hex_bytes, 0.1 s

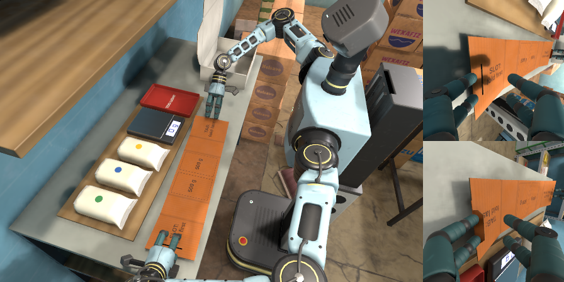R 46 755 787, -16 71 -69, -15 -71 -69, 35, tips 19 -29 131, 19 22 130, -19 22 130, -19 -29 131. L -75 749 245, 15 70 70, 15 -71 69, 44, tips 19 28 131, 19 -32 132, -19 -32 132, -19 28 131. Base. Camera 1636, 4 76 65, 100 -6 0

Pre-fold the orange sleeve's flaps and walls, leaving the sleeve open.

80488D7E1800800800C858008137FD8007EC7FE8007EC7FE8008137F87FE8B97D7800800800C0D8008008008008137FF80080C7FA800800800800800800
